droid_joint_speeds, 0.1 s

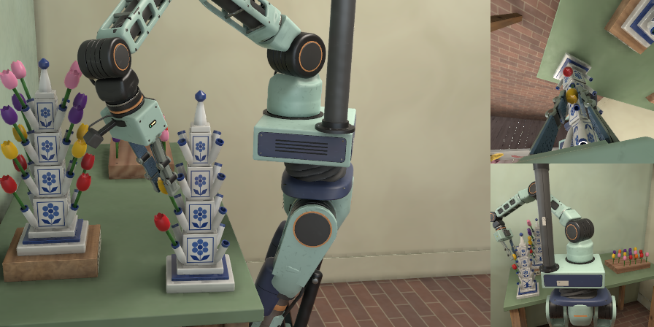R joints -47 54 32 73 -20 87 18, 222 438 239, -23 -41 -88, 88 -47 -1, 24. Torso joints 424. Base. Camera -147 1579 643, 17 -94 -29, -98 -19 3

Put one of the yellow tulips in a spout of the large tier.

[0.00, 0.00, 0.00, 0.00, 0.00, 0.00, 0.00, 0.70, 0.000, 0.000, 0.000, 0.00]
